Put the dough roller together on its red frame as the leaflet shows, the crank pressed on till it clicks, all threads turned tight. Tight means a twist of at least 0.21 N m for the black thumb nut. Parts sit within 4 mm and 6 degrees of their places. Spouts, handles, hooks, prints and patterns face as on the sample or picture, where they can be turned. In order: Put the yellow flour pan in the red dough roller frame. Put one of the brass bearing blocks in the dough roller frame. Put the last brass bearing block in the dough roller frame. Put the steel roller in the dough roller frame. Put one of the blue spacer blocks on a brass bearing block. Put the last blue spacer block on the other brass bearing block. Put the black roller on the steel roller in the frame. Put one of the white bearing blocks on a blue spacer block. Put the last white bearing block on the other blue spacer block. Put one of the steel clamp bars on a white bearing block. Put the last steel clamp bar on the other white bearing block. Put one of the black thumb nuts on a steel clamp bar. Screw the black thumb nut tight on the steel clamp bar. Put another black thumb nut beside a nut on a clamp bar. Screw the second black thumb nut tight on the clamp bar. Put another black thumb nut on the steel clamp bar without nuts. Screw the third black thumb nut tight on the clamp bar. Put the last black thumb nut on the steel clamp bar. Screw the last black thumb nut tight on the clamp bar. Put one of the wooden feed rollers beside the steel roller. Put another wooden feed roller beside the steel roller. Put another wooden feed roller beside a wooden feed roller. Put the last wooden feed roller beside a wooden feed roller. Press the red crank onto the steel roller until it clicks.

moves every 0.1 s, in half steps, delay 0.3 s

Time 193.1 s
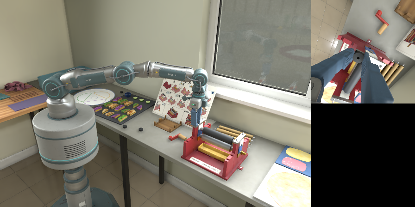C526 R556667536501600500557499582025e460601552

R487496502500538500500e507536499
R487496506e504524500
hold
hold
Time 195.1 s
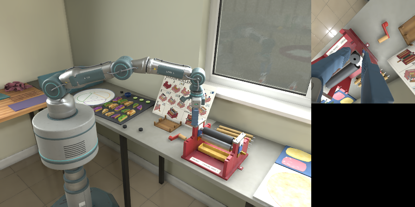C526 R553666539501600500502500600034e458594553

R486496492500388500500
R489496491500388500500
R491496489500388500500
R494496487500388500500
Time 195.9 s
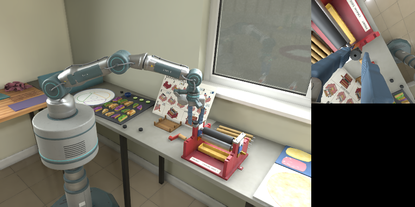C526 R549666534501600501400501491034e455586551

R507496498499422499481
R504496502499452498500
hold
hold
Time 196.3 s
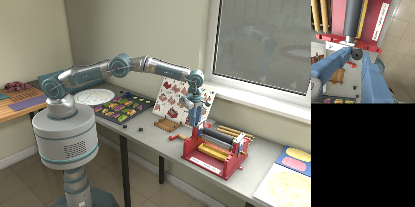C526 R550666531501600501437501422034e457591549

R496496502500500500500
hold
hold
hold
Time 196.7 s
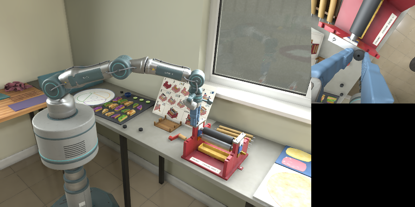C526 R551667531501600500455500411025e457592549

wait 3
R494496501
hold
hold
R491496505502532499500
R490496507502566499500
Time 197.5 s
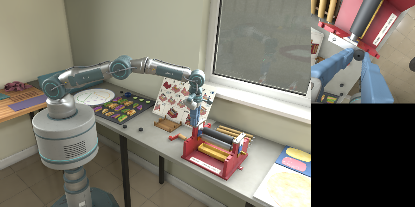C526 R551667531501600500455500411025e457592549

R489494509500592500500
R488496510502608499500
R487496510503614500500
R488494510502616501500
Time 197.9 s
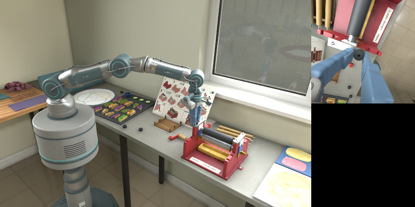C526 R551667532501600500435501424025e457590550

R487494509502616501500
R488494510502616500500
R487494508502618502500
R488494507503618501500
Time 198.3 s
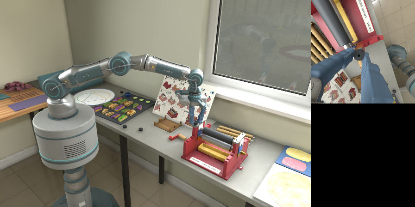C526 R551667535501600500400501496025e456588551

R487496506501618502500
R489496506502618504500
R493498508501618503500
R496498507501618503500
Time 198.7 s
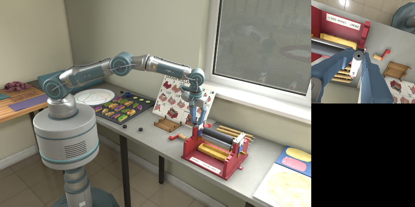C526 R553667537503600500432501573025e456588552

R495498506502618502500
R496498502502618504500
R494498502501618504500
R493498500501618502500
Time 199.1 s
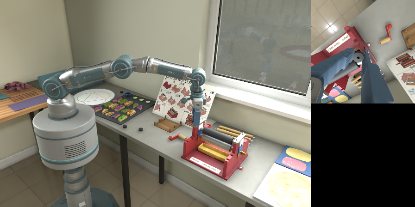C526 R555666537503600500512499599025e458593552

R492498497501616501500
R488498497502616501500e516572494
R486498497502614501500e504544495
R484498498502612500500e501520492
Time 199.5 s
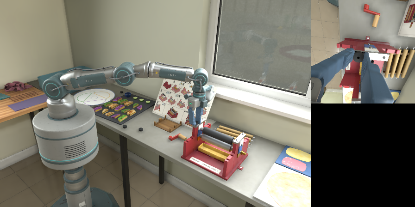C526 R557666535502600500584498554024e460602551

R482498497502614500500e500490494
R479498498502616501500e491466496
R477498499503616501500e488454495
R474498501503614500500
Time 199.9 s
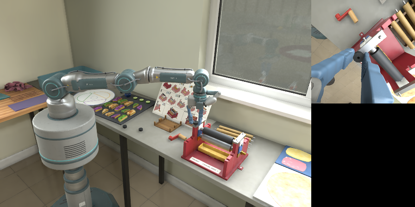C526 R557666533502600499596498473024e462611550

R475498504504600501500
R477498507504582502500
R480498507503548503500
R483498508504516502500
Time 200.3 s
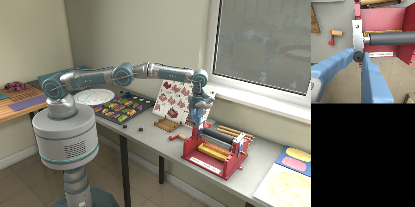C526 R555666531502600499541498409024e460600549

R486498509502502502500
hold
hold
R486498508502498502510
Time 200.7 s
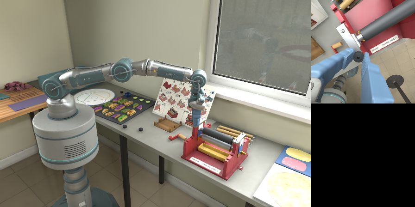C526 R554666530502600499503499400024e458596549

hold
hold
hold
R494498510502496502500
R498500506502472502500
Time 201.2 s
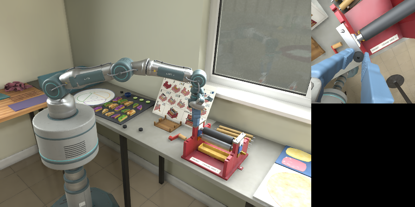C526 R554666530502600499503499400029e458595549

R502498504500440500500
R507498507500414500500
R508500510500398500500
R504500515500394500500e511576505
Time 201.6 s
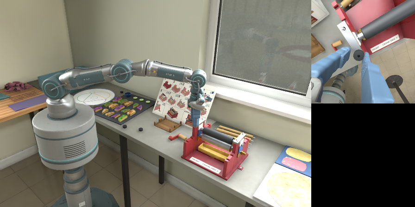C526 R553666530501600500511500401035e459598549

R498500513500428500500e505548503
Re501522504
Re498506501
Re498504501
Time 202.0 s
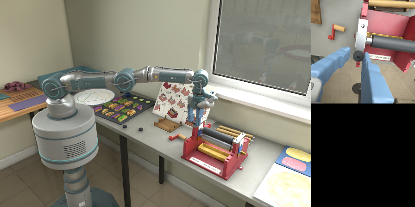C526 R556666531501600500572499431035e462611549

Re498504501
Re498502501
Re503530500
Re503530500
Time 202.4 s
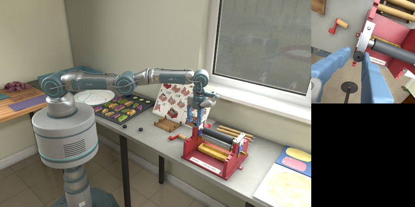C526 R556666531501600500580499440035e462613549

R490498507e503530500
R489490506
R489476506500498500500
R489462506e500472500
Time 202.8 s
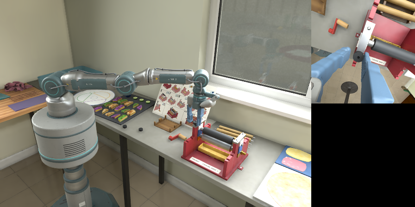C526 R556666531502600500580499440035e462613549

R489456506e500468500
R488466504e498468501
Re498484497
hold
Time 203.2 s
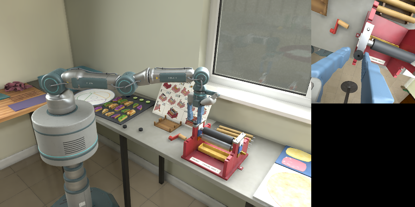C526 R556661532502600500580499440035e463614549

hold
hold
hold
B495498500
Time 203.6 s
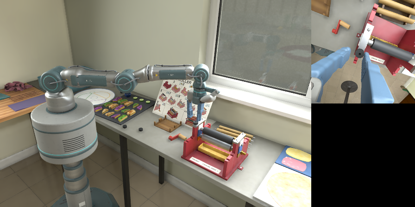C526 R556660532501600500580499440035e463611549

B484492500
B473486500
B469485500
B475488500
hold
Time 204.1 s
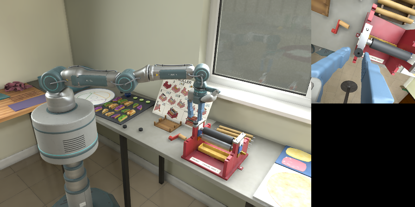C526 R558659531502600500580498441035e465610547

hold
hold
hold
hold
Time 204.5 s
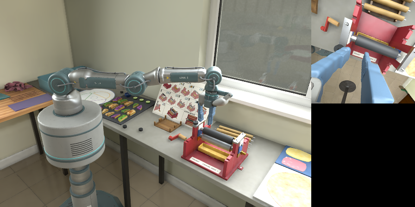C526 R569660524501600500580499440035e475611541

hold
R492496503
hold
hold
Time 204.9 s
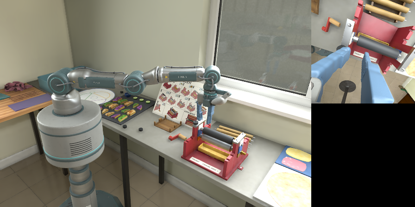C526 R568660525501600500580499440035e475611542

hold
R494496502500498500500
R494496505500492500500
R493494508500482500500
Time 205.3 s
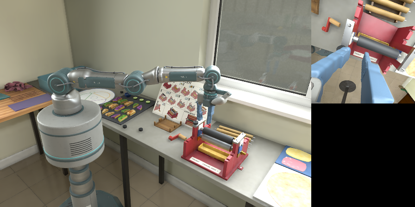C526 R568659525501600500580499440035e475611542

R494496509500472500500e495474503
R493492512500462500500e493452507
R489492517500452500500e489438509
R485492520500446500500
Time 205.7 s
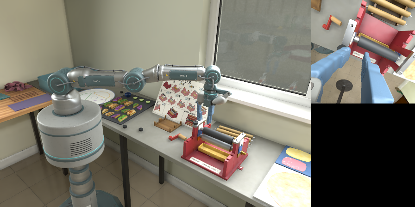C526 R568659526501600500586499449035e474607542

R480492522500444500500
R472494523500442500500
R466494522500444500500
R466496520500450500500
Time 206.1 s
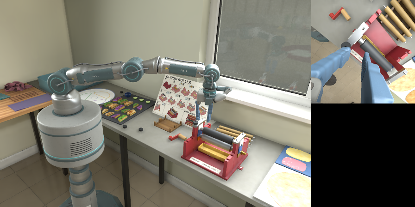C526 R567658529501600500599499483035e473594544

R468498517500456500500
R473496515500466500500
R478496511500478500500
R485496506500488500500
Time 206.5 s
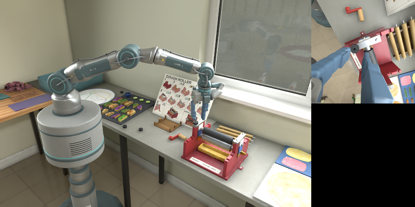C526 R561658534501600500597499523035e468578547

hold
hold
R496498500502492501480
R496498500500482500500
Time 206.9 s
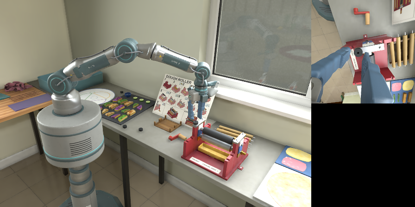C526 R558658535501600500593499538035e465571548

R495498498500468500500
R494498499500454500500
R495498497500442500500
R494498498500432500500
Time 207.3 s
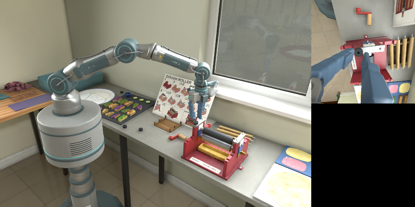C526 R557658535501600500589499546015e465571548

R493498496500428500500
R492498496500426500500
R493498497500426500500
R492498497500426500500
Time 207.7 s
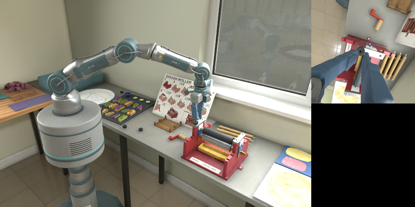C526 R557659534500600500558500581015e465571547

R493498498500426500500
R492498497500426500500
R492498498500428500500
R492498497500428500500
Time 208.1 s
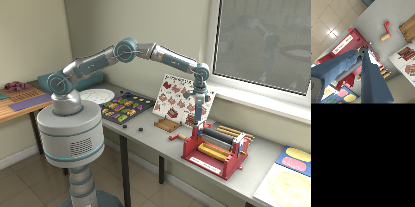C526 R556659534500600500506500600015e464570547

R494498498500426500500
R493500497501426498500
R492500497501426498500
R493498496500426500500
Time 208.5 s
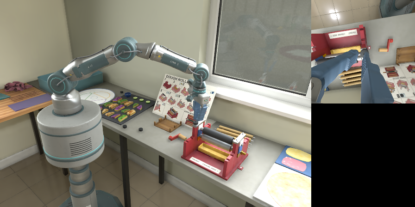C526 R555659533500600500453500588015e464569547

R493498498500426500500
R493500497500426500500
R494498496500428500500
R493498498500428500500
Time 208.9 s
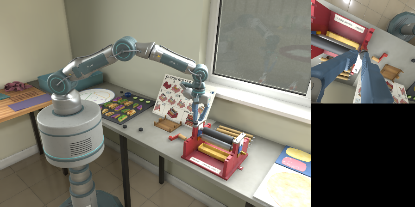C526 R554660532500600500413500549015e463568546

R491498497500426500500
R492498498500426500500
R494498497500426500500
R495498497500426500500
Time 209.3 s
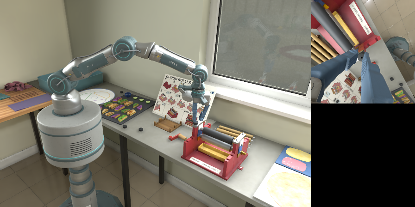C526 R554660531500600501400500496015e463568546

R493498497500426500500
R492498498501428498500
R494498498501438498500
R494498497500448500500
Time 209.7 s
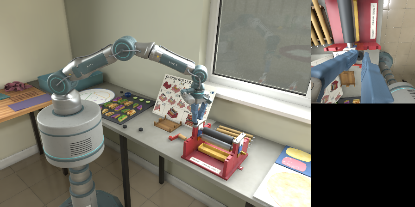C526 R553660531500600500414500449015e463567545

R494498499500464500500
R496498500500480500500
R496498500500490500500
R497498499500494500500
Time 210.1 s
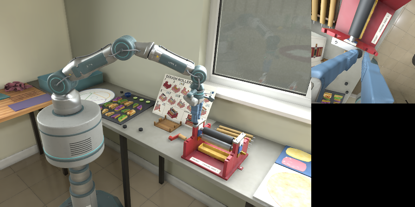C526 R552661530500600501450500413015e462567545

hold
hold
hold
R496498502
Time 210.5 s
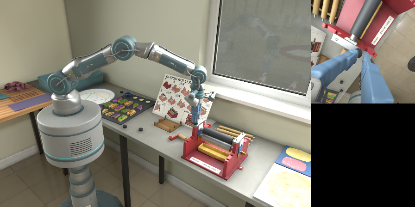C526 R552661530500600501457500410015e462567545

R496502502
R496508502499500498500
R498514501
R498514501
R498514501
R496510502
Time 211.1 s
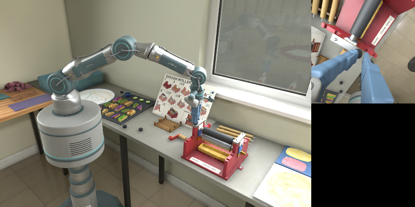C526 R552663530500600500457500410015e463567545

R496508502
R497510504
R498510505
hold
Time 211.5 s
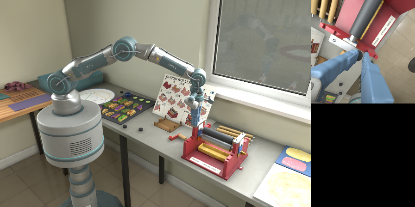C526 R552665530501600501457501410014e463568545

R497508504
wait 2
R496502502498500501521
R496498500
R496498500
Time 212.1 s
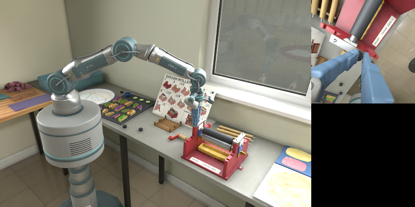C526 R552665530501600501457501410013e463569545

hold
hold
hold
R496494500
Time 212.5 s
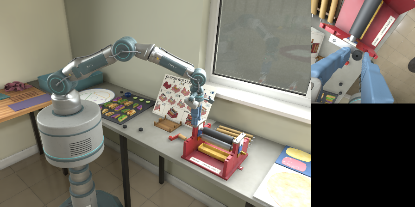C526 R552665530500600500457501410034e463568545

hold
hold
hold
R496502500
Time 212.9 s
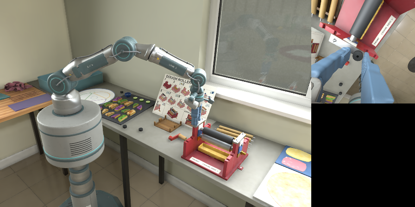C526 R552665530500600500457500410034e463568545

R496506502500500500481
hold
R497498504
R497496504
hold
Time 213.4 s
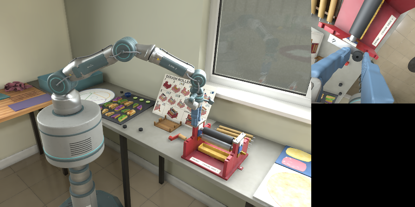C526 R552666530500600500457500410034e463569545

hold
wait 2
R493496503502532499500
R489496505502566499500
R488496507502590499500
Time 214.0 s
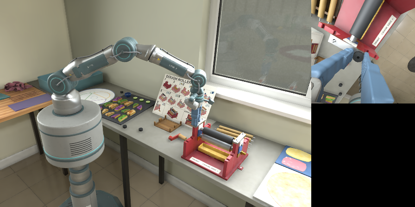C526 R552666531500600500457500410026e464569545

R488496510502606499500
R490496512501614498500
R493496512503614499500
R496496513502614501500
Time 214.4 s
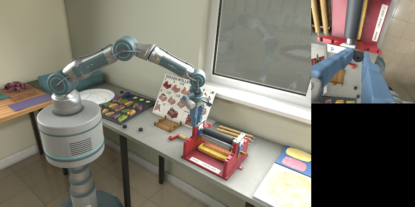C526 R551666531500600500423500436026e463567546

R497496512500616500500
R500496512500616500500
R502496510500616500500
R504496507500614500500
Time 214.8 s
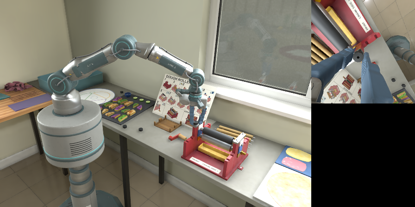C526 R551666534500600500401500516026e463566547

R506496505500614500500
R507496504498616499500
R506496500498616499500
R506496499500616500500
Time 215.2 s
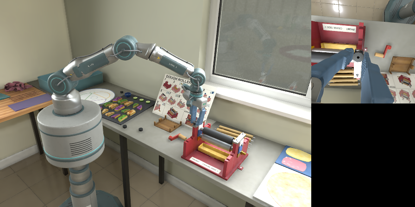C526 R552666536500600500448500586026e464568548

R506496495500616500500
R508496493497614499500
R505496490497614499500
R503496489497614500500
